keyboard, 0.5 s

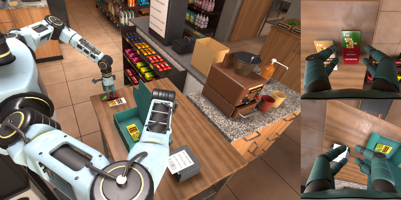R 58 571 392, 0 100 0, -71 0 70, 18, tips 19 -17 131, 19 17 131, -19 17 131, -19 -17 131. L -224 747 892, -1 100 0, -45 0 90, 63, tips 19 40 131, 19 -40 131, -19 -40 131, -19 40 131. Base. Camera 792, 4 66 75, 100 -6 0

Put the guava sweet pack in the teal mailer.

L> f16 x2 thumb 0 -4 0 index 0 3 0 middle 0 3 0 ring 0 -3 0
